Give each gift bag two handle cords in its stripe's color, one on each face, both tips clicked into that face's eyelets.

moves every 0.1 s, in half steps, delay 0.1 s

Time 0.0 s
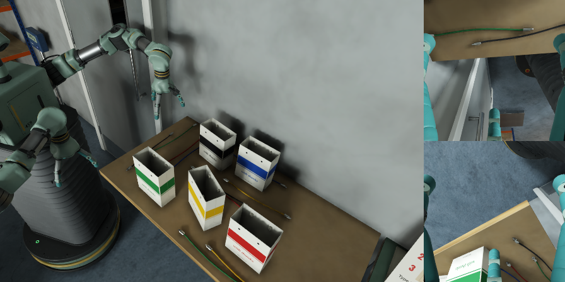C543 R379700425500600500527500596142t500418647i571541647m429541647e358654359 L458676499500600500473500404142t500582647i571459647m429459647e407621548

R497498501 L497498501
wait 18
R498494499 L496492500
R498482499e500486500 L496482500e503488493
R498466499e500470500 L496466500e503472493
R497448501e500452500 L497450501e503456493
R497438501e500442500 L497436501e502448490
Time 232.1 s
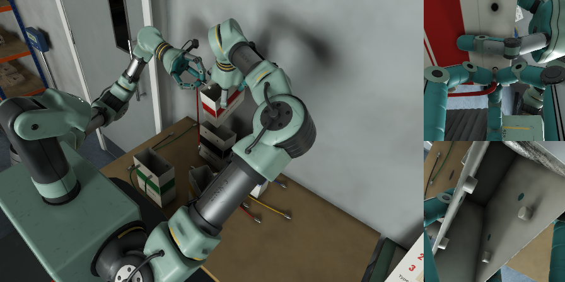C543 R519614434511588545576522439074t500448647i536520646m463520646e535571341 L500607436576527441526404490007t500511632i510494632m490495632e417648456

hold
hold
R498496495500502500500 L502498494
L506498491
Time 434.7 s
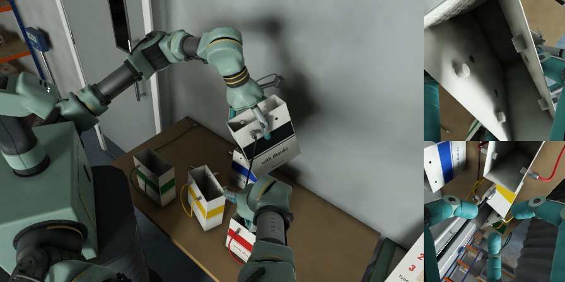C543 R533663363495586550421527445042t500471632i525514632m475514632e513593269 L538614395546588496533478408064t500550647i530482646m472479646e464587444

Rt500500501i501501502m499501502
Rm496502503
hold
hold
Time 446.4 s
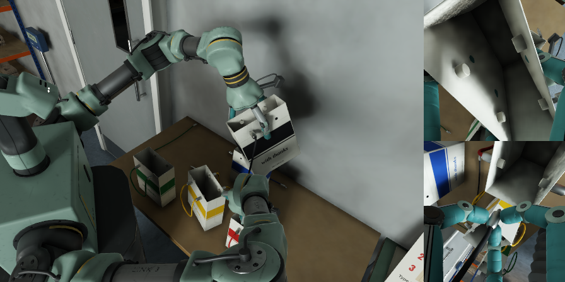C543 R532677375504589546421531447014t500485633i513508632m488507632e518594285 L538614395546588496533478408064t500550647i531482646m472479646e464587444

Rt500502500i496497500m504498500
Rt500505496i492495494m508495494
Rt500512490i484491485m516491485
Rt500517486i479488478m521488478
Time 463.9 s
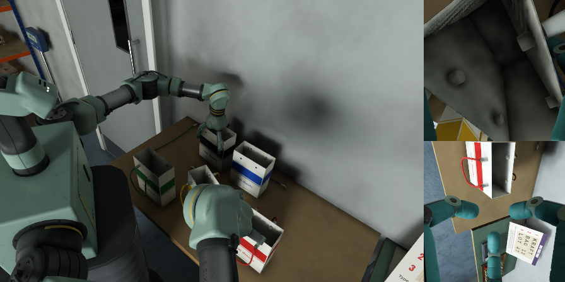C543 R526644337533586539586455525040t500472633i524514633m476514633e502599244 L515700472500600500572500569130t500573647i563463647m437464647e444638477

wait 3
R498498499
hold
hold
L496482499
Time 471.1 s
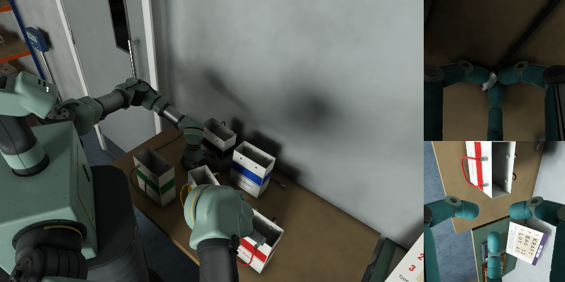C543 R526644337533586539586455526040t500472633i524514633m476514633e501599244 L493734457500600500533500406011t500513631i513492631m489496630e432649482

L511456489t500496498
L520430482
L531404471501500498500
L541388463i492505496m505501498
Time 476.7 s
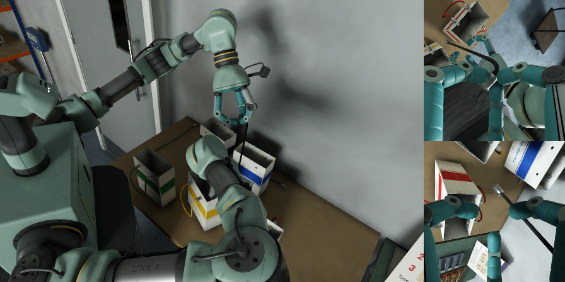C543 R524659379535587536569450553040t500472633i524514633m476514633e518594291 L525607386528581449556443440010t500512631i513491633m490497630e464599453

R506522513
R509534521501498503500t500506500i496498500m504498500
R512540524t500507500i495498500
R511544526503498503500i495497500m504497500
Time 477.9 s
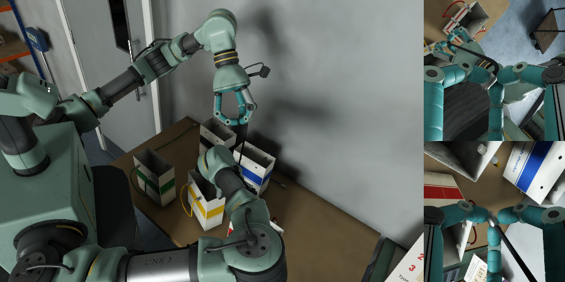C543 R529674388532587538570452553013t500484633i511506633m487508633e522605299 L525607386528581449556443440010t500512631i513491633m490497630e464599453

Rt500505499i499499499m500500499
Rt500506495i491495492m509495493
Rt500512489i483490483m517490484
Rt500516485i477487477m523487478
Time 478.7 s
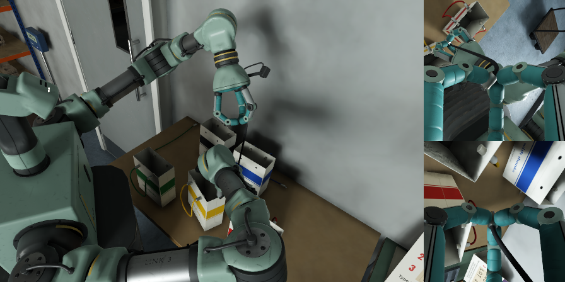C543 R529673388532587538570452553007t500488632i508504631m489506632e522605299 L525607386528581449556443440009t500512631i513491633m490497630e464599453

L497504503500498500500
L496514509
R497492497503502503500 L493532523502496501500
R500484496508508507500 L492548536502496501500
R502470490515516517500 L488566551502492501500
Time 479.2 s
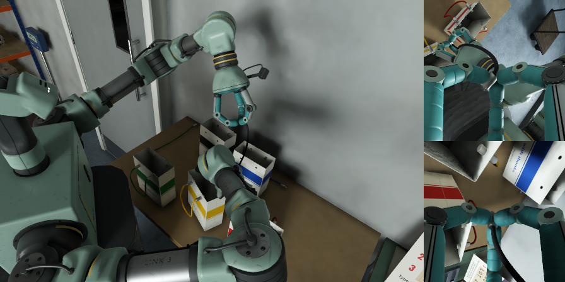C543 R529673388531587538570452553007t500488632i508504631m489506632e522605298 L524609388528582449557443440009t500512631i513491633m490497630e463600455

R503456486524526527500 L488582562502492501500
R504438480531536541500t500517486i478488479m523487480 L487592570502490501500
R505424476537546554500 L486598572504490501500
R509410471540552566500 L485598569504490501500
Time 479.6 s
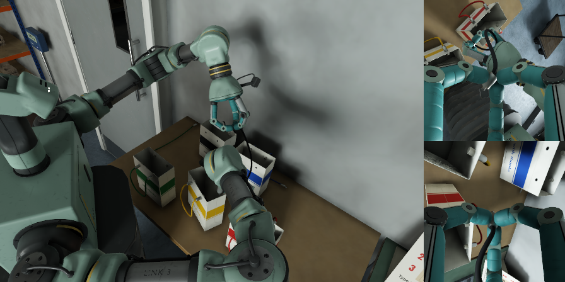C543 R530667386525586545582457537007t500488632i508504631m489506632e523607291 L523623398530582452560444442009t500512631i513491633m490497630e458610464

R510402470542556573500 L488596562504488501500
R511398468540558578500 L492590542504484501500
R509398467536558583500 L496582516506480500500
R510398470532554586500 L503570477507474499500
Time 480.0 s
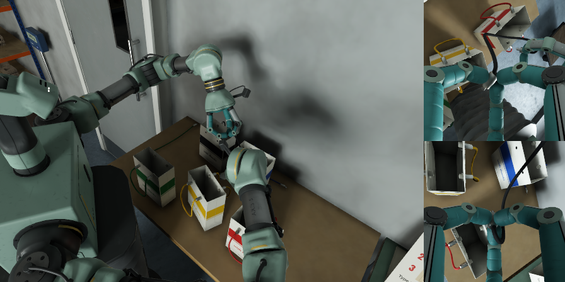C543 R531651382507580560600491500006t500488633i508504632m489506632e522612277 L522640410533583456564446446009t500512631i513491633m490497630e451621473

R510398470531552590500 L510560444507466499500
R510398470527548593500 L517552405507458499500e563526450
R509398467522544595500 L520550381508452497500
R509400467520540596500 L522550364507448494500
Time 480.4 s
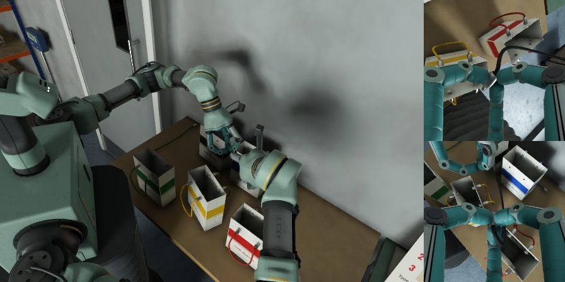C543 R533633377490566574585545472006t500488633i508504632m489506632e520616269 L523652403541585466573448457009t500512631i513491633m490497630e454627470

R508402469516536595500 L524550361506446490500
R507410473512530589500e500504496 L523548363503446488500
R504420478509522579500e500498500 L520544370502450486500t500496498i492506495e586482373
R502438486507516563500 L517538388500456485500t500501500i496504497m501497499e568466379
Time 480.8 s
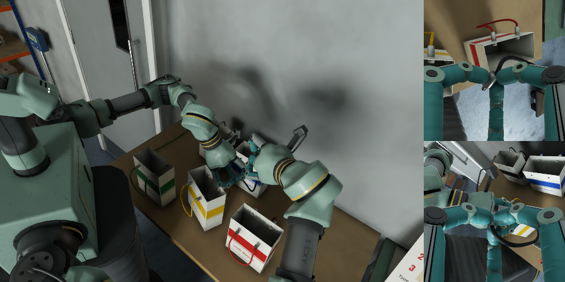C543 R534616372475548584539585464006t500488633i508504632m489506632e519618266 L528661380552584484581445479009t500512631i513491633m490497630e471627453

R502452490505510547500 L513532408499464487500t500509502i504499499m494493501e550458397
R500470496501506530500 L509524435498474488500t500514503i509496500m489490502e533462418
R498482499500504517500 L507516455499482493500t500513501i510495500m489491502e521466437
L503508477500490496500t500507500e510476463
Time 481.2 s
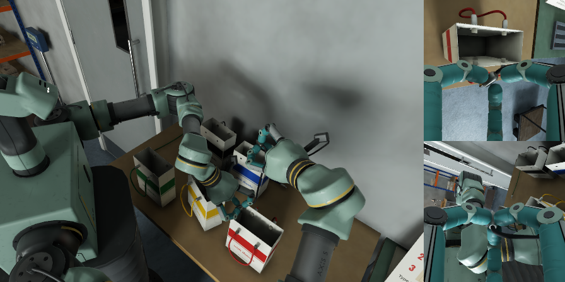C543 R535607369468535588507593465006t500488633i508504632m489506632e519617266 L532667362561579497579439497021t500520633i516490632m485492631e481621433

L499502491t500502499i503499500e504484484
R495496502 Le501494498
hold
hold
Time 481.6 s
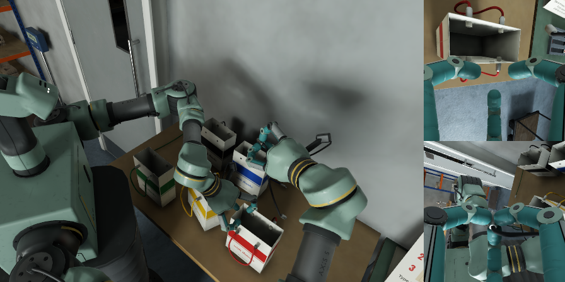C543 R535606370467534588503593465006t500488633i508504632m489506632e519617266 L532669359563578499578437501036t500526632i522487632m477487633e482617429

hold
hold
hold
hold
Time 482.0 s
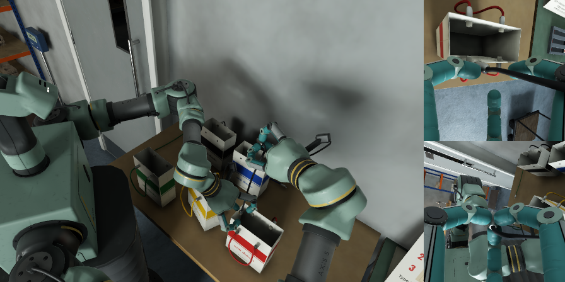C543 R535606369467535588504593465006t500488633i508504632m489506632e519617265 L532669359562578499578438501037t500526632i522487632m477487633e482617429

R494496504 L497496503
hold
hold
hold
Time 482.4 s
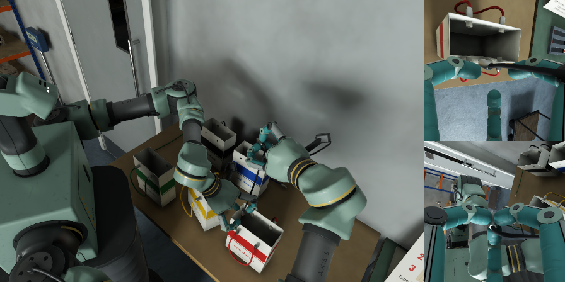C543 R535606370468535588504593465006t500488633i508504632m489506632e519617266 L532669360562578499578438501037t500526632i522487632m477487633e482617429

L495498502
hold
L495496502
L490488503e497486503
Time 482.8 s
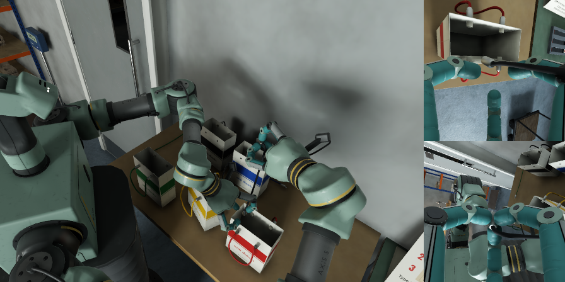C543 R535606370468535588504593465006t500488633i508504632m489506632e519617266 L532669360562578499578438501037t500526632i522487632m477487633e482617429

L481478503e493464501
L468466509501502503500e488452508
Rt500518486i477488478m523486478 L456462519505506504500
L447472541511514511500
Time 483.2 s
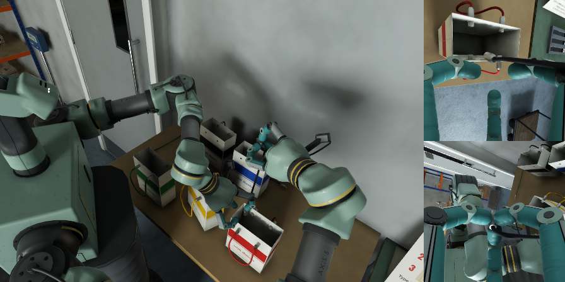C543 R535606370467535588504593465006t500488633i508504632m489507632e519617266 L530666360562578499578438500037t500526632i522487632m477487633e481611429

R495498502 L443488567517522517500
L438504596522532526500
L434512616525540529500t500503500i503498500m498499500
L437516625527550530500t500508503i510494506m491495506
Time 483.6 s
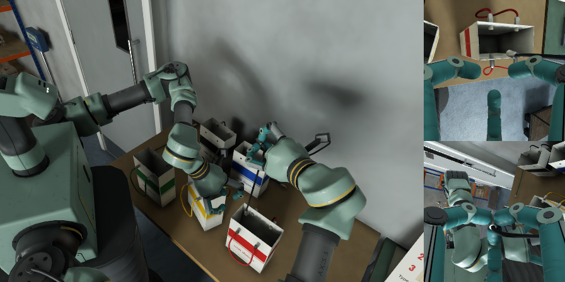C543 R535606370468534588504594465006t500488633i508504632m489506632e519617266 L521663370555583500583445486037t500526632i522487632m477487633e476606439

L447516632529556529500t500513510i517490514m484491514
L466514633530566527500t500521513i521488513m479488513
L486514637532574523500t500525509i522487507m477487507
L502512639530580521500t500527505i521488502m479488502
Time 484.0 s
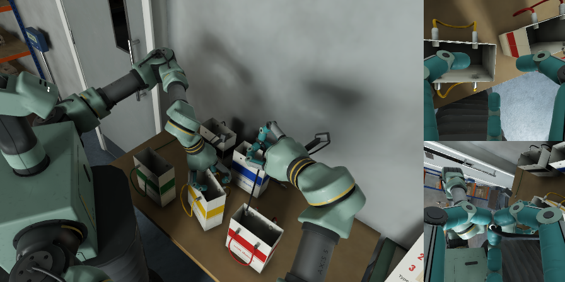C543 R535606370468535588504593465006t500488633i508504632m489506632e519617265 L511667392540592499580465452071t500541642i539478645m462478645e463604457

L512512643529584518500
L515512644527588519500t500511500
L515510644525590519500
L516510642521590517500
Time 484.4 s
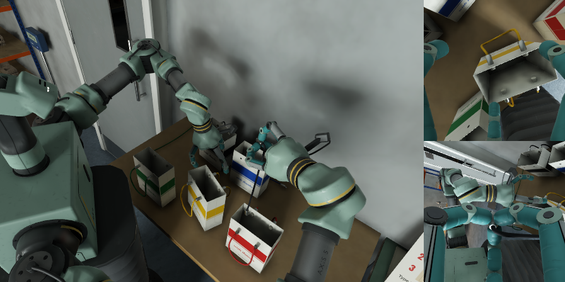C543 R535606370468535588504593465006t500488633i508504632m489506632e519617265 L513670416528596499550485415119t500567647i559466647m442466647e450603469

L516510642519590516500
L517512640517590516500
L516512638515588517500
L515512635513588516500
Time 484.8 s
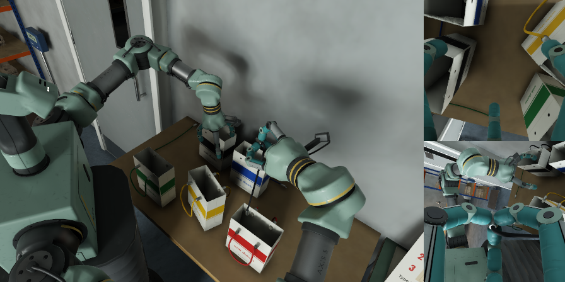C543 R535606370468535588504593465006t500488633i508504632m489506632e519617265 L516672441517599499501499400121t500569646i560466647m441466647e443603474

L515512633510588517500
L515510624509584516500
L514508611505576515500
L509504585504558510500
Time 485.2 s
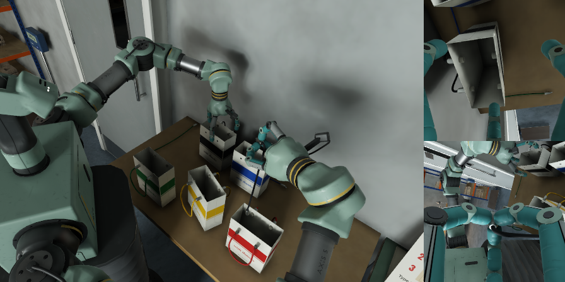C543 R535606370468535588504593465006t500488633i508504632m489506632e519617265 L518675465506600499451502413121t500569646i560466647m441466647e445605473

L505502558502540505500
L501500530503522503500
hold
hold
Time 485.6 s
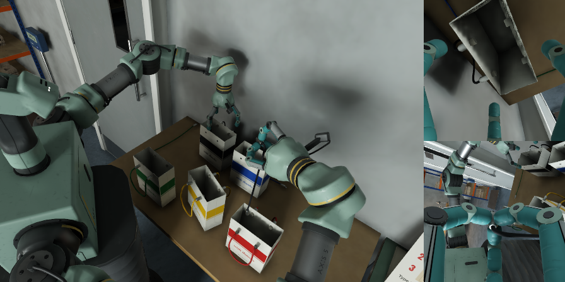C543 R535606370468535588504593465006t500488633i508504632m489506632e519617265 L520676477500600500429500430121t500569646i560466647m441466647e449607471

hold
hold
hold
hold
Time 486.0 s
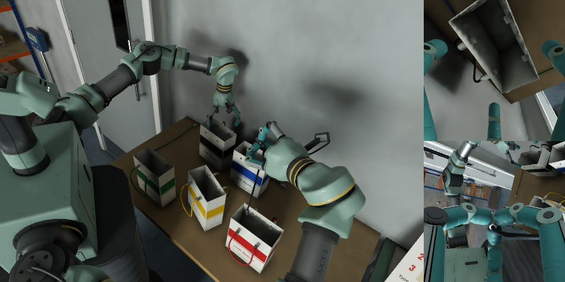C543 R535606370468535588504593465006t500488633i508504632m489506632e519617265 L520676477500600500428500431121t500569646i560466647m441466647e450607471

L497498497
hold
L497498497
hold
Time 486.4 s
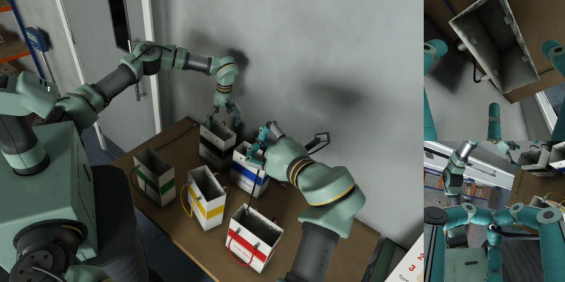C543 R535606370468535588504593465006t500488633i508504632m489506632e519617265 L520676477500600500428500431121t500569646i560466647m441466647e450607471

hold
L498504499
L498512499
L498526499
L498538499
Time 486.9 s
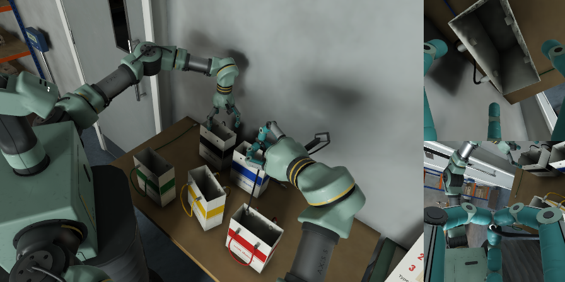C543 R535606370468535588504593465006t500488633i508504632m489506632e519617265 L520677477500600500428500431121t500569646i560466647m441466647e450607470

L496558499500502500500
L496572499t500493500i497502500m502501500
L496582499t500492500i496502500m503502500
L496582499t500494500i496502500
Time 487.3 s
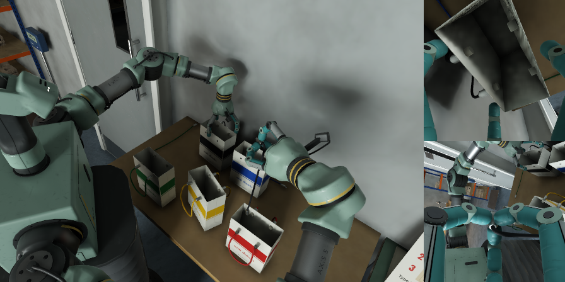C543 R535606370468535588504593465006t500488633i508504632m489506632e519617265 L520687477500600500428500431117t500565647i558466647m442466647e451612471

L496566499t500499500i496502500m503502500
L496546499i496502500m503502500
L498522499t500499500i496503500m503502500
Lt500498500i496503500m503502500
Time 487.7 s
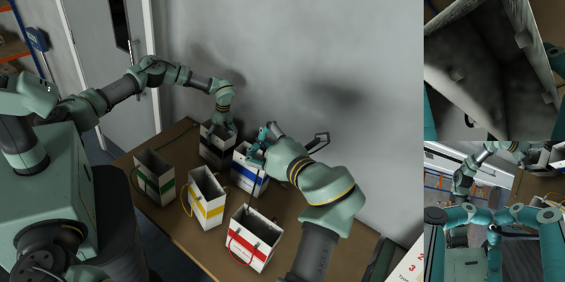C543 R535606370468535588504593465006t500488633i508504632m489506632e519617265 L520699477500600500428500431109t500562647i554469647m445469647e452620472

Lt500497500i496503500m503502500
Lt500497500i496502500m504502500
Lt500502500i499500500
L496496499m504502500
Li501500500m504502500
Lm504502500
Lm504503500
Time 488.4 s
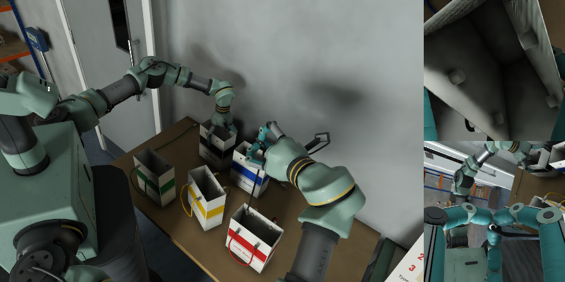C543 R535606370468535588504593465006t500488633i508504632m489506632e519617265 L520699477500600500427500431102t500562647i550471647m451471647e452620472

Lm504503500
Lm504503500
Lt500495500i497502500m502502500
L496494499t500490500i491505500m506504499
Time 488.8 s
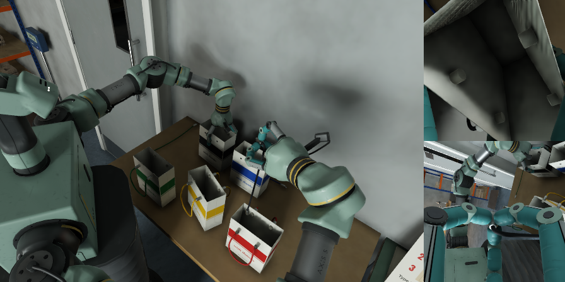C543 R535606370468535588504593465006t500488633i508504632m489506632e519617265 L520699477500600500427500431099t500563647i550471647m455474647e452620472

L496490499t500486500i486508500m511507499
L496470499t500487500m512508498
L498448499t500484499i490509499m513511498
L498414499i494508499m509511498
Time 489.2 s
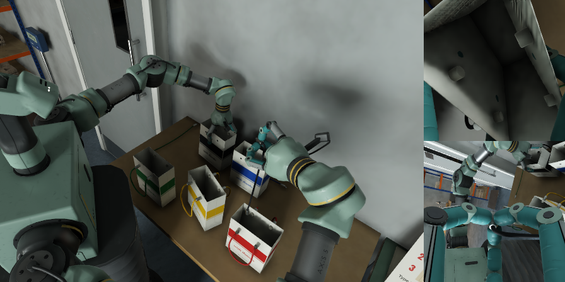C543 R535606370468535588504593465006t500488633i508504632m489506632e519617265 L520697477500600500427500431085t500558647i541474647m462475646e452620472

L497386497m506510499
L497364497t500487500i496508499m504510499
L497352497
L497348497
